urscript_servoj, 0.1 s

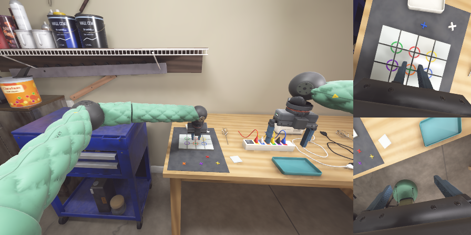R joints 103 60 -89 116 -79 98 -123, 675 -304 236, 0 0 -100, 0 -100 0, 110. L joints 93 25 -101 86 73 -74 74, 933 36 48, 34 5 -94, 15 -99 1, 28. Torso joints 561. Camera 155 14 550, 89 16 -42, 18 -98 0
servoj([1.7992, 1.0535, -1.5593, 2.0312, -1.3832, 1.7051, -2.1512]) # right
rq_move(0) # right
servoj([1.6245, 0.4381, -1.7549, 1.5003, 1.2820, -1.2868, 1.2879]) # left
rq_move(190) # left
set_torso([0.561])

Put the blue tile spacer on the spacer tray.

servoj([1.7939, 1.0547, -1.5623, 2.0331, -1.3886, 1.6995, -2.1515]) # right
servoj([1.6240, 0.4032, -1.7289, 1.3959, 1.3505, -1.3280, 1.3035]) # left
rq_move(181) # left
set_torso([0.566])
